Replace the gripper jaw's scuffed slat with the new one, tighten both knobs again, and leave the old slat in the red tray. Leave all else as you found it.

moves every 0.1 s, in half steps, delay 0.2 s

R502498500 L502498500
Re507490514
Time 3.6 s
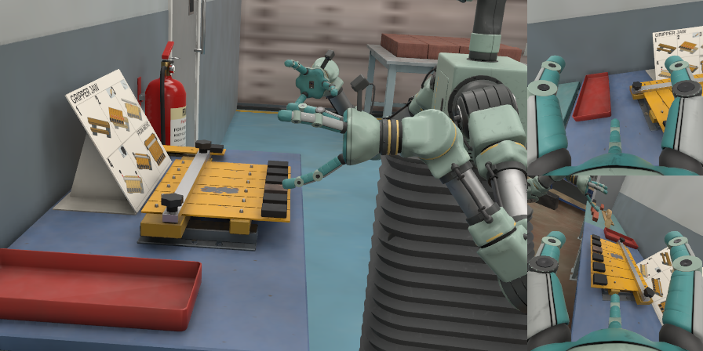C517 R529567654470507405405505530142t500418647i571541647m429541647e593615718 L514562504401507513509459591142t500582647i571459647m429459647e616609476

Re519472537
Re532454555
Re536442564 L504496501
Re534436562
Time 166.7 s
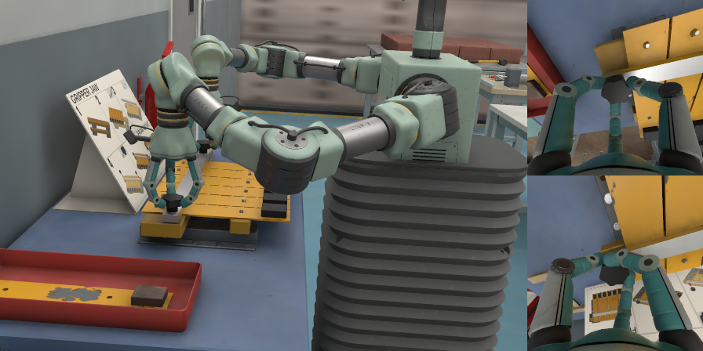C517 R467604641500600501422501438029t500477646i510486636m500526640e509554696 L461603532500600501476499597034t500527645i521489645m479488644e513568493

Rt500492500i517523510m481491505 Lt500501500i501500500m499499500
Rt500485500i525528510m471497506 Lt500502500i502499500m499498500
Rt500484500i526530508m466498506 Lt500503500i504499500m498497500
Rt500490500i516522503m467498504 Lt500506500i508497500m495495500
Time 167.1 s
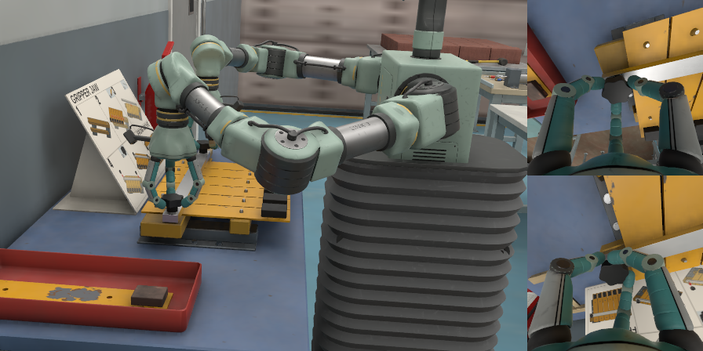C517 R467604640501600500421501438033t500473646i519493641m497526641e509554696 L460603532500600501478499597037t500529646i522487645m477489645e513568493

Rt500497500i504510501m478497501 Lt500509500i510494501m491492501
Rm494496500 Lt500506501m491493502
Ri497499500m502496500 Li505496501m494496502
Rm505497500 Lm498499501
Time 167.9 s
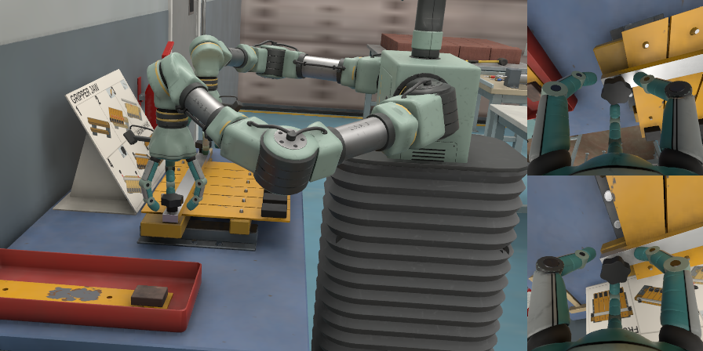C517 R466604641501600501421501439064t500460646i534520646m465519646e510554696 L460603533501600501479500598061t500539647i533481647m466480647e513568493

R498440508500506502500 L502446498500502502500
R500418510502498506500 L504422492500496506500
R506414514508484512500t500493500i506504500m494504500 L510414486504482514500t500506500i506496500m494497500
R511426520511468520500t500487500i512507500m489507500 L517426476505470524500t500514500i512493500m488493500
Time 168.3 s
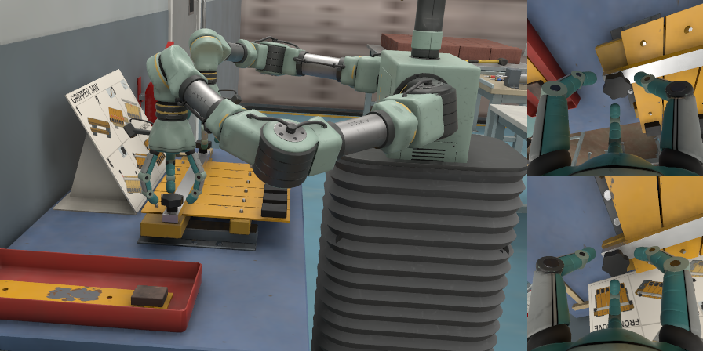C517 R466599642500600500419500441063t500460646i534520646m465519646e510551696 L460598532500600500480500598062t500539647i534481647m466480647e513565493

R515446526517458529500 L521446471507458532500
R517464529519450533500 L523464465509452536500
R519472531521448533500m497502500 L523472465509448538500i503498500
R517476533521448533500 L521476465509448538500
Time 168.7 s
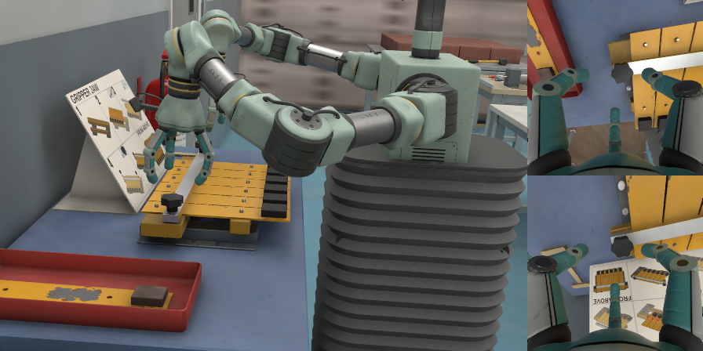C517 R466587645488599506431496428086t500449646i544526647m456525646e512542699 L462587528487599502464494593086t500552647i544475647m456474647e517559487

R519478533521448533500 L521476465509448538500
R517478533521450533500 L521476465509450538500
R517478533519448533500 L523476465511450538500
R517478535519450533500 L523478465511450538500
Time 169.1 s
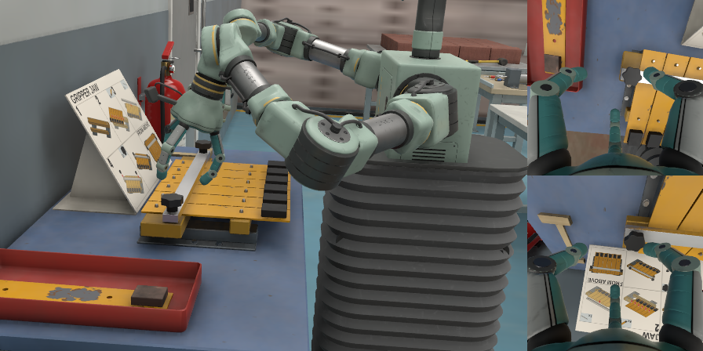C517 R468584650467594511456495410090t500448646i546526646m454526646e517538706 L465584522465594499442479578089t500553647i545474647m455474647e526561478

R517478535519450533500 L523478467509450536500e543512469
R517480531519454531500 L521480469509452534500e535504479
R515482526517458527500 L517480474507458530500e524504485
R511486520513468520500 L513484478505468524500
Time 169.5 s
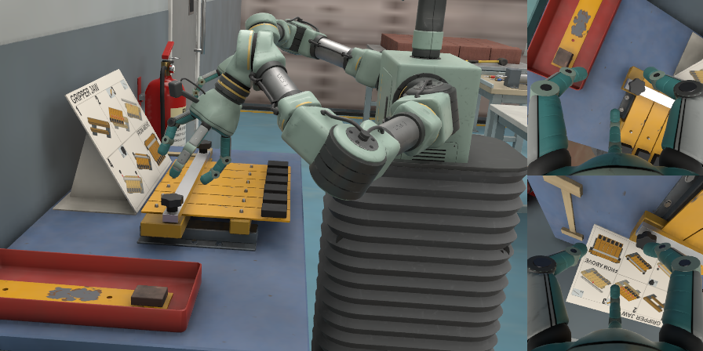C517 R470580656447584508484500401090t500448646i546526646m454526646e525537715 L468580516447584492429461558089t500553647i545474647m455474647e535562471

R510490516510478514500 L508490486504478516500
R506494508504488508500 L506492492
hold
hold
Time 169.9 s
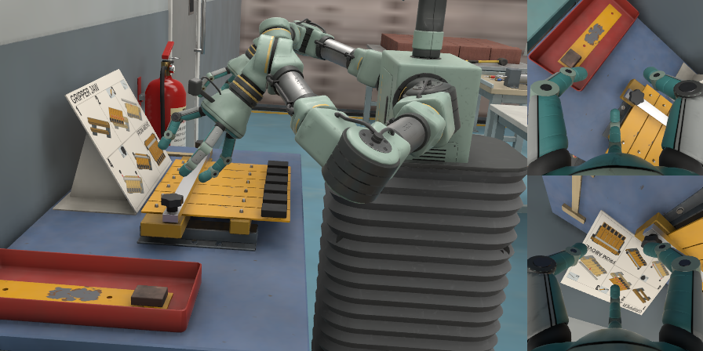C517 R472578659437577504502506400090t500448646i546526646m454526646e531538722 L469578512438577484425449543089t500553647i545474647m455474647e540562468

hold
hold
hold
hold
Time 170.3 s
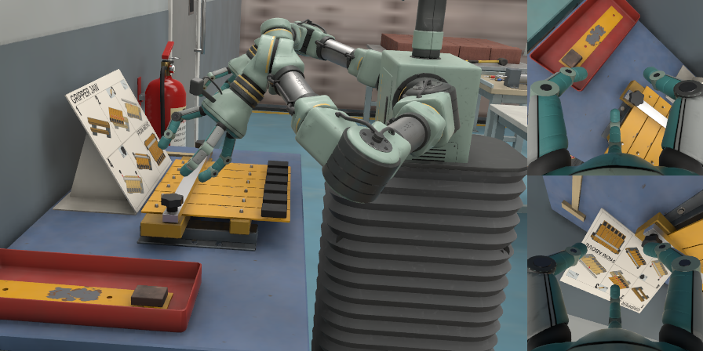C517 R472578659436577503503506400090t500448646i546526646m454526646e532539723 L469578512438577483425449542089t500553647i545474647m455474647e540562468

hold
hold
hold
hold
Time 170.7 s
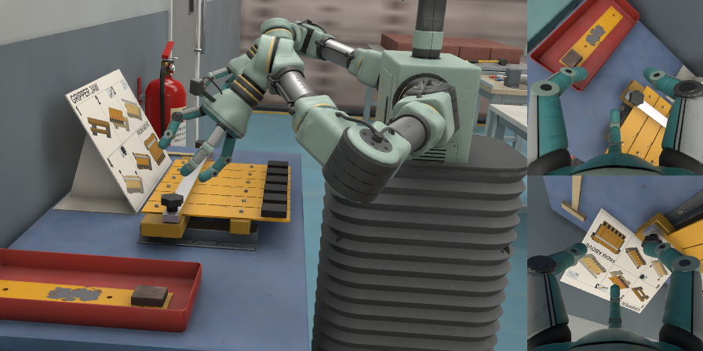C517 R472578659436577503503506400090t500448646i546526646m454526646e532539723 L469578512438577483425449542089t500553647i545474647m455474647e540562468

done
